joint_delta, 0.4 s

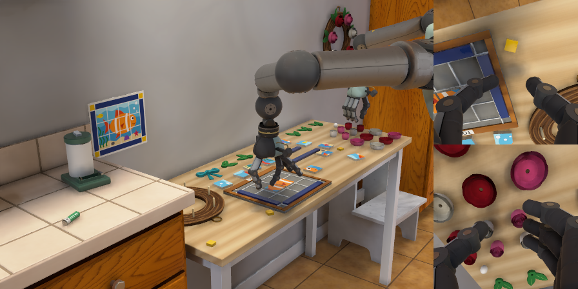R joints 100 33 -126 61 -66 22 39, 654 -360 825, 1 1 -100, 15 99 1, 39, tips 0 -29 145, 23 27 146, 0 27 146, -23 27 146. L joints 99 71 -112 111 -76 -2 28, 446 402 817, 1 0 -100, 19 98 0, 30, tips 0 33 145, 23 -102 129, 0 -15 147, -23 -102 129. Torso joints 671. Base. Camera -526 1436 1410, 72 -62 -32, -66 -75 -3

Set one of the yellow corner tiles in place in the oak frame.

R500500500500500500500501t500499501i500501500m500501500r500501500 L502517499512497497443484t500489500i500500500m500503499r500500499
